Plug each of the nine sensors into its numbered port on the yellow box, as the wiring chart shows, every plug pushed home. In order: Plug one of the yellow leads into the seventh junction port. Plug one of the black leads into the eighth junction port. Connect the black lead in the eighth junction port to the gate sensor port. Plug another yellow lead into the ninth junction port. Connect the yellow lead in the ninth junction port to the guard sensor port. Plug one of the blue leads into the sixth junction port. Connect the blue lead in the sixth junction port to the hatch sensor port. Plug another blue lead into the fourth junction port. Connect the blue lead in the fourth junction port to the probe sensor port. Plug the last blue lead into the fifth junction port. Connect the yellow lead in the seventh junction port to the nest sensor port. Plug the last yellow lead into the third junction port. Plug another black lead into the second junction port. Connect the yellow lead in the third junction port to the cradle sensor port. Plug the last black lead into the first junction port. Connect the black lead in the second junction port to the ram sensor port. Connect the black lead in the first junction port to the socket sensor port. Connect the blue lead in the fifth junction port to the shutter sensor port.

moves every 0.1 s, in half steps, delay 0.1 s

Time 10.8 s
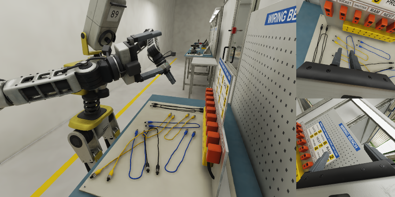C523 R507517378590477537494410458110e387544348 L535572483556581482470500405024e499509562

R561546545577492548500e572516479
R555554556567494551500e575502482 Le501494498
R548560564560496555500e573488488 Le498496499
R540568572554498560500e576476493
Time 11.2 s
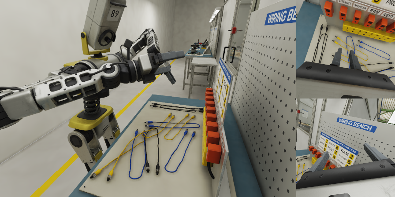C523 R521528389595492531525456413110e407547343 L535572483556581482470500405024e499509562

R529574573541500560500e568468497
R515576564532504557500e560460503
R503574556524510556500e555456505
R492572544518516554500e551454510
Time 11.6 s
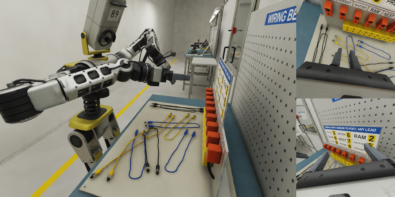C523 R526544404592525532533498406110e421539343 L535572483556581482470500405024e499509562

R484570530511518550500e542450514
R480566517504522546500e537448516
R475560505501524542500e532448519
R472552495498526537500e525450521
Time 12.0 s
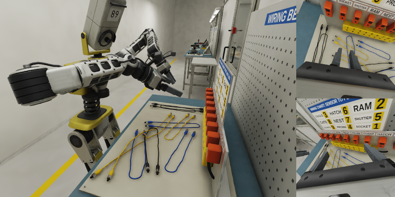C523 R523559410581555521516514402110e429528346 L535572483556581482470500405024e499509562

R469544486493528534500e520452521
R468538481493528529500e517456520
R469530477492526525500e512458521
R473524474491524520500e508462520
